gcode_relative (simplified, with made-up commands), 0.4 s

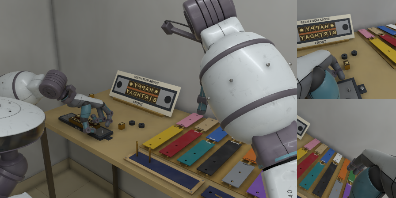R 651 -320 286, 0 0 -100, 100 0 0, 119, tips 21 -14 152, 30 130 154, 6 130 155. L 661 158 23, -1 -43 -90, -100 -2 2, 32, tips 24 -22 135, 24 -93 137, 8 -56 86. Base. Camera 25 -616 562, 71 59 -38, 64 -77 1

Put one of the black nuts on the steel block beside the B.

T2 G91 G1 X-10.6 Y13.5 Z24.4 A0.0 B0.0 C0.0 S30.8
T2 M100 (thumb) 0.0 -1.2 -1.1
T2 M100 (middle) 0.0 1.0 4.3
